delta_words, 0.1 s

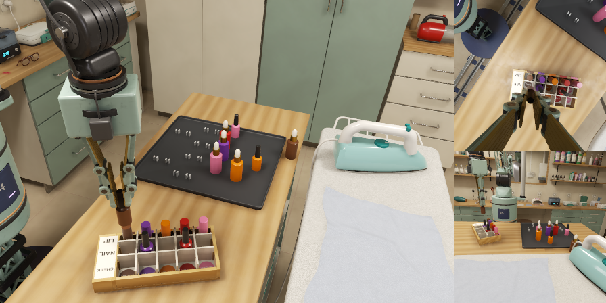R -193 515 564, 1 100 1, 99 -1 15, 14. Camera 729, 2 58 81, 100 -4 0

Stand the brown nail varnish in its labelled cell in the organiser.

R left 3 down 5 near 3 tipnear 1 tipleft 1 close 5
